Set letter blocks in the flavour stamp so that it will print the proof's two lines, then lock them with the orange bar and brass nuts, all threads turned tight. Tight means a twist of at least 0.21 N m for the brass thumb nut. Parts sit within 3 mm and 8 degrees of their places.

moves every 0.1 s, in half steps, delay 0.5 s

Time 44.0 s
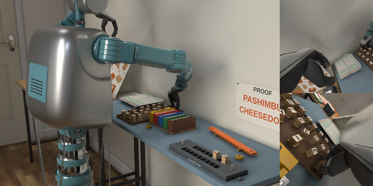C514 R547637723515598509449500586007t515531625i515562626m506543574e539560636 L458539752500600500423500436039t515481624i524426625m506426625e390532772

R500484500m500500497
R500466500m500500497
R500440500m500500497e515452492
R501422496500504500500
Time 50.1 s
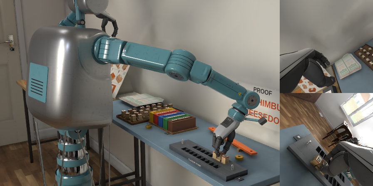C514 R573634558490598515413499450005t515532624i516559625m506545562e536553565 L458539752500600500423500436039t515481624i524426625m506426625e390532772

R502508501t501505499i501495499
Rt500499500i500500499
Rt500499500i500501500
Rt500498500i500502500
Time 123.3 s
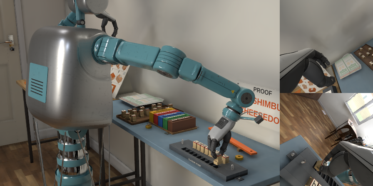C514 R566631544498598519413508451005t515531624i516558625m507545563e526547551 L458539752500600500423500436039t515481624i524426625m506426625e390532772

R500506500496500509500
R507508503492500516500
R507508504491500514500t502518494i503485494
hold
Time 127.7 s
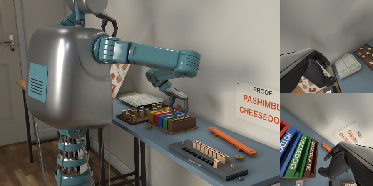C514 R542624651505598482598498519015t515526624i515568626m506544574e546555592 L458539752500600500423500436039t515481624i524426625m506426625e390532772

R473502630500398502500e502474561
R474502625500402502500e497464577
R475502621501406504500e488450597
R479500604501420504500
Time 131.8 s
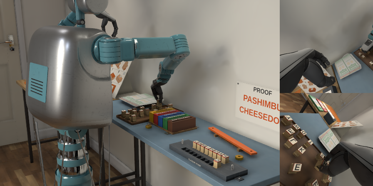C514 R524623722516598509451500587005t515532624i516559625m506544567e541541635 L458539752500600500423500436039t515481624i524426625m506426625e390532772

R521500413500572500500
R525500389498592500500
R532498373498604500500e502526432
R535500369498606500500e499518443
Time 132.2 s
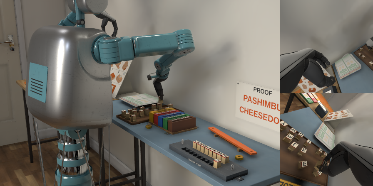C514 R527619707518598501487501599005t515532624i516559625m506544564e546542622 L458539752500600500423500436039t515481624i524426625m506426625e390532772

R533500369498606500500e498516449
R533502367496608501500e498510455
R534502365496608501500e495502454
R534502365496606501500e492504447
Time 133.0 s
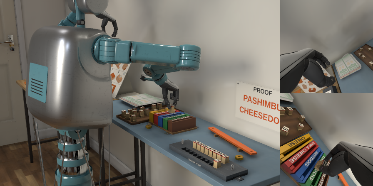C514 R539619659504599484593502536005t515532624i516559625m506544563e547551595 L458539752500600500423500436039t515481624i524426625m506426625e390532772

R531502361499606504500
R532502363500606502500
R532502363500606502500
R530500364500606502500
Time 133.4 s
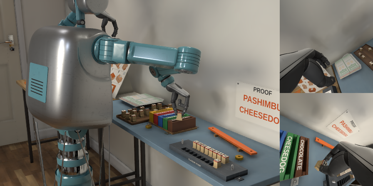C514 R546619627488599487588504453005t515532624i516559625m506544563e543551579 L458539752500600500423500436039t515481624i524426625m506426625e390532772

R530500364500606500500
R530500364500604500500
R530500364500604500500
R528500364502604500500
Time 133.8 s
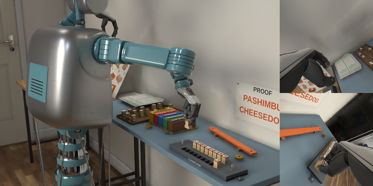C514 R552619602482598499539506408005t515532624i516559625m506544563e533548560 L458539752500600500423500436039t515481624i524426625m506426625e390532772

R525500371501600498500
R523500380500592498500
R517512416498564499500
R509526459498530499500
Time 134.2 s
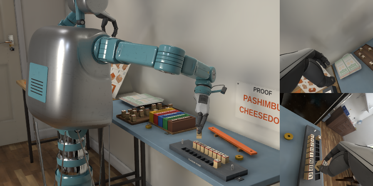C514 R558619574486598513464507407005t515532624i516559625m506544563e523544548 L458539752500600500423500436039t515481624i524426625m506426625e390532772

R504530489498508499500
R501526498
R500518500500500500500
R500508500
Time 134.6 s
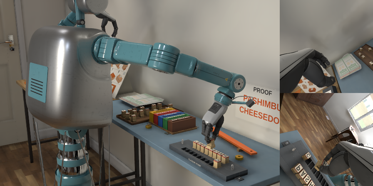C514 R563621550497598519414508449005t515532624i516559625m506544563e521544546 L458539752500600500423500436039t515481624i524426625m506426625e390532772

hold
hold
R498512500
R498524500
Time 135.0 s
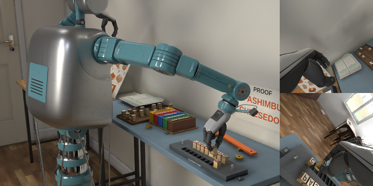C514 R564625549498598519413508451005t515532624i516559625m506544563e523545548 L458539752500600500423500436039t515481624i524426625m506426625e390532772

R498530500
R500528500500502498500
R500522500
R498514499
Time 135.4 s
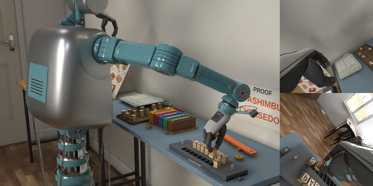C514 R563626549498598519414508450005t515532624i516559625m506544563e523545548 L458539752500600500423500436039t515481624i524426625m506426625e390532772

R496506499
R495504497500500502500
R502506500496500509500
R507508504492500516500
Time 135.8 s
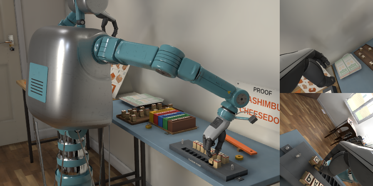C514 R563632549499598519413508451005t515532624i516559625m506544563e524547550 L458539752500600500423500436039t515481624i524426625m506426625e390532772

R505506505491500514500
R502502501
hold
hold
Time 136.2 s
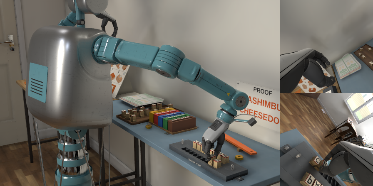C514 R563633549497598518413506451005t515532624i516559625m506544563e526548551 L458539752500600500423500436039t515481624i524426625m506426625e390532772

hold
R500506502499500502500
R502510501499500504500t501515495i502487495m500501499
Rt501505499i501496499m500501500
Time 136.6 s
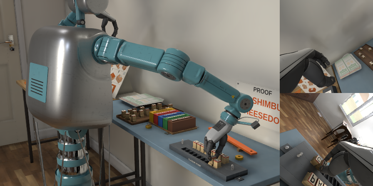C514 R563634549490598514413499451005t515532624i516559625m506544563e529550555 L458539752500600500423500436039t515481624i524426625m506426625e390532772

Rt500499500i500501500m500499500
Rt500498500i500501500m500499501
Rt500498500i500501500
Rt500498500i499502500
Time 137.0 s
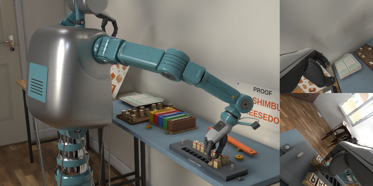C514 R564636549489598514413497451005t515532624i516559625m506545563e530551556 L458539752500600500423500436039t515481624i524426625m506426625e390532772

Rt500495500i499506500m500500501
Ri499506500m500501504
Rt500498500m500500504
Ri500502500m500497505
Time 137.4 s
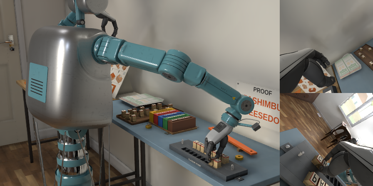C514 R564636549488598514413497451008t515529625i516561626m506544564e530552557 L458539752500600500423500436039t515481624i524426625m506426625e390532772

Rm500498505
hold
R500498500
R500482500m500500502
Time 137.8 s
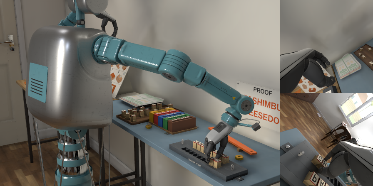C514 R564636549488598514413497451016t515525625i515567626m506544567e530552557 L458539752500600500423500436039t515481624i524426625m506426625e390532772

R500462502500498500500t500503500i500497500m500501503
R498444509500492500500t501505499i501494499
R493440522500478502500t500502500i500497500
R485460557500446502500m500501501
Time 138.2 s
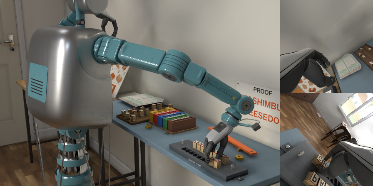C514 R564635549488598514413497451014t515526625i515568626m506542571e530552557 L458539752500600500423500436039t515481624i524426625m506426625e390532772

R478484591502414501500
R473498613503394503500
R471502620503388503500
R469502620501388504500
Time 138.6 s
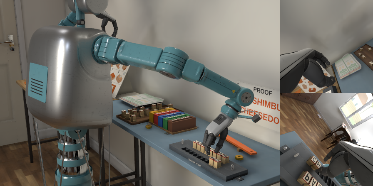C514 R563625552487598513417497445009t515529624i516564625m506543574e527547552 L458539752500600500423500436039t515481624i524426625m506426625e390532772

R469502620501388506500
R467502621501388506500
R467502621501388506500e536516547
R466502619499388504500
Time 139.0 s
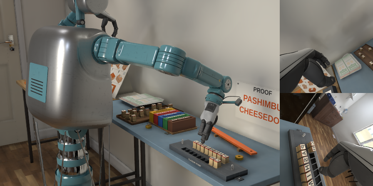C514 R557623575480598500482496402011t515528624i515565626m506543574e527547552 L458539752500600500423500436039t515481624i524426625m506426625e390532772

R468500618499388504500
R464502617499388504500
R464502617499388502500
R464502617499388502500e523512552
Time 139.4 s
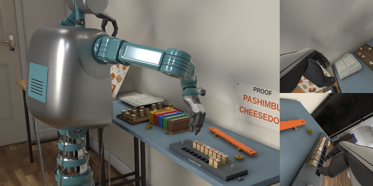C514 R550624600483597484560497420011t515528624i515565626m506543575e533551560 L458539752500600500423500436039t515481624i524426625m506426625e390532772

R465502615499388502500e517504545
R467502614498388500500e515496538
R465502613498388499500
R467502613498388499500
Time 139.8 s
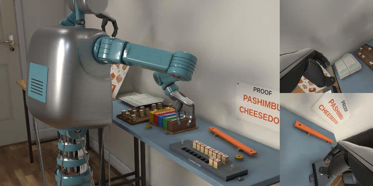C514 R544624621497597474598498479011t515528624i515565626m506543575e540555572 L458539752500600500423500436039t515481624i524426625m506426625e390532772

R467502613498388499500e509486521
R469502612498388499500e512476526
R471502612500386498500e513468536
R472502609500386500500e516456550
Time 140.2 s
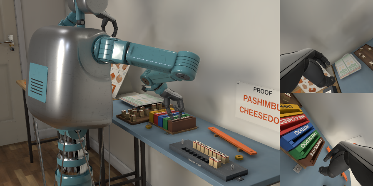C514 R536624649520596479576499565011t515528624i515565626m506543575e543556581 L458539752500600500423500436039t515481624i524426625m506426625e390532772

R472502607500390500500e516444578
R479500593502406500500e511436592
R483498578502424501500e500420607
R485498569502434501500
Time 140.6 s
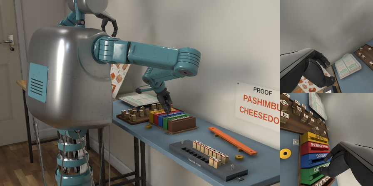C514 R529624673532595499504500600011t515528624i515565626m506544575e546551588 L458539752500600500423500436039t515481624i524426625m506426625e390532772

R494496561506448499500
R500498543503464497500
R496502526502474500500e476470563
R494504520500478500500e488496536
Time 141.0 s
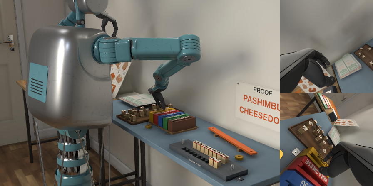C514 R524625691526595518442500582011t515528624i515565626m506544575e548538607 L458539752500600500423500436039t515481624i524426625m506426625e390532772

R494508518498478500500e501520512
R495506522500478500500e499520515
R495506522500478500500e495514522
R495504522500478500500
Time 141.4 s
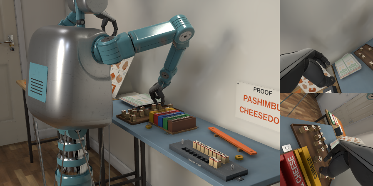C514 R523625700522594527423500563011t515528624i515565626m506544575e542524628 L458539752500600500423500436039t515481624i524426625m506426625e390532772

R494512520500480500500
R497522515502486500500
R498524509
R499516502500498500500
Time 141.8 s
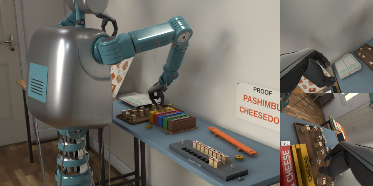C514 R522626704518594529415500552011t515528624i515565626m506544575e541527633 L458539752500600500423500436039t515481624i524426625m506426625e390532772

hold
hold
hold
R495500497
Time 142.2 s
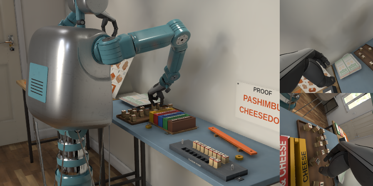C514 R521630707515594531410500543011t515528624i515565626m506544575e540531637 L458539752500600500423500436039t515481624i524426625m506426625e390532772

R488504494500498500500
R488516494
R493530497
R498530499
R500522498
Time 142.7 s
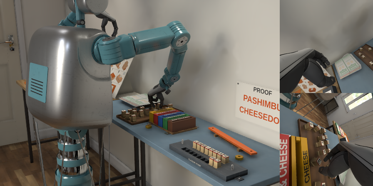C514 R521630707515594531410500543011t515528624i515565626m506544575e540532637 L458539752500600500423500436039t515481624i524426625m506426625e390532772

R500510500
Rt500503500i500496500
Rt500505500i501493500
Rt500505500
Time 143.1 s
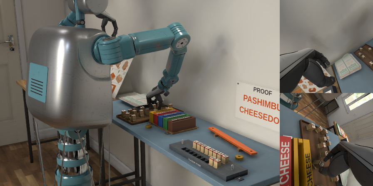C514 R519635706514594531409500542011t515528624i515565626m506544575e540535637 L458539752500600500423500436039t515481624i524426625m506426625e390532772

Rt500503500i501495500
Rt500507498i501492497m500500499
Rt501514495i502486494m500500497
R500498500t502519493i503481492
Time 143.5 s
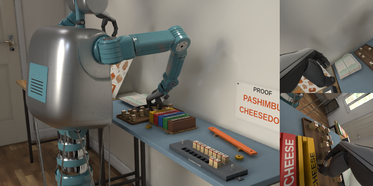C514 R518636706514594531409500542009t515530625i515563626m506544575e540537638 L458539752500600500423500436039t515481624i524426625m506426625e390532772

R500486500i503482493m500500497
R500470500t502519494m500500497
R500444500m500500497
R501424498500502500500m500500497
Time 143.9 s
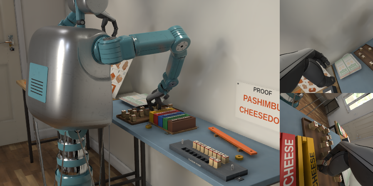C514 R518636706514594531409500542005t515531625i516559626m506544574e540537638 L458539752500600500423500436039t515481624i524426625m506426625e390532772

R503430485500516500500
R506452466500536500500m500500497
R516476435500566500500
R522492411498592499500
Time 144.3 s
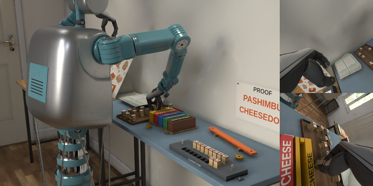C514 R518632706514594531409500542004t515532624i516559625m506544570e540531637 L458539752500600500423500436039t515481624i524426625m506426625e390532772

R525500398498606500500m500500497e535544371
R525500398498610500500e532592363
R529502395498612499500e518616377
R534502391495612497500m500501498e503606409
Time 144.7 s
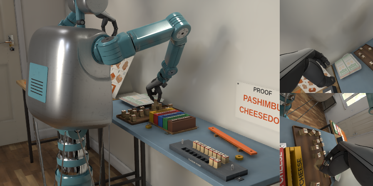C514 R521619699522594527423500564005t515532624i516559625m507544567e542521626 L458539752500600500423500436039t515481624i524426625m506426625e390532772

R536500393496612499500e494572450
R535500395498610499500e496540476
R535500397498610499500e498526490
R537502397498612499500e498520490
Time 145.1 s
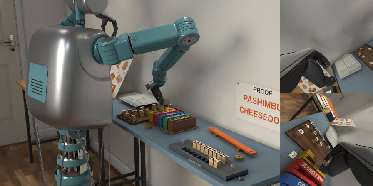C514 R525619680533594506481501598005t515532624i516559625m507544564e548536599 L458539752500600500423500436039t515481624i524426625m506426625e390532772

R539500394498612499500e496508482
R539500394498612500500e491502471
R538500392498612500500e488502456
R538500392498612500500e482500442
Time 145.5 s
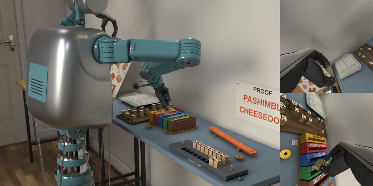C514 R533619653523594476565503576005t515532624i516559625m507545563e547547590 L458539752500600500423500436039t515481624i524426625m506426625e390532772

R538500390498612500500e476496432
R538500388498612500500e469494427
R537502387500612500500e462494425
R535502387500610500500e458492428
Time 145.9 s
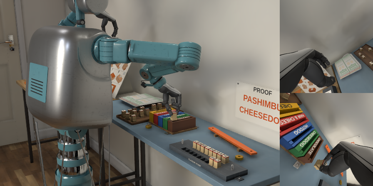C514 R539619630498594466600505506005t515532624i516559625m507545563e545548583 L458539752500600500423500436039t515481624i524426625m506426625e390532772

R535500387500610500500
R533500386500610500500
R530500384500610500500
R528500384500608500500
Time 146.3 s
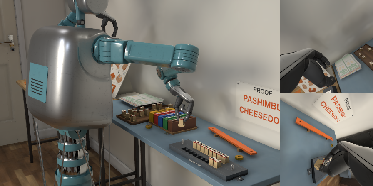C514 R545619610475594476579506439005t515532624i516559625m507545563e538547567 L458539752500600500423500436039t515481624i524426625m506426625e390532772

R526500385500608500500
R527500387500608498500
R524500394500602498500
R521502407500590498500
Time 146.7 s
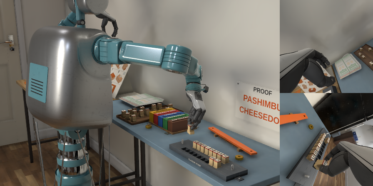C514 R553619584465594506501507400005t515532624i516559625m507545563e528546554 L458539752500600500423500436039t515481624i524426625m506426625e390532772

R513514440500558498500
R506528472500526498500
R503532493
R501526498
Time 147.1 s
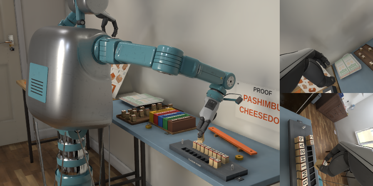C514 R558619565477593527437507423005t515532624i516559625m507545563e522545548 L458539752500600500423500436039t515481624i524426625m506426625e390532772

R500514500
hold
hold
hold
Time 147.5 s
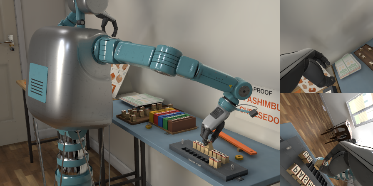C514 R561623554489593534414508450005t515532624i516559625m507545563e523546548 L458539752500600500423500436039t515481624i524426625m506426625e390532772

R500512502500502500500
R499524502501504498500
R499530502
R498528500
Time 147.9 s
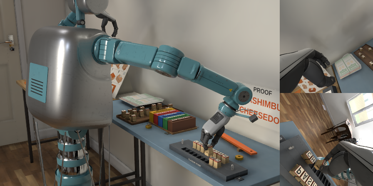C514 R561626554489594534414508450005t515532624i516559625m507545563e524546549 L458539752500600500423500436039t515481624i524426625m506426625e391532772

R500522500
R500514500
R495508497t503519494
R495504497499500502500
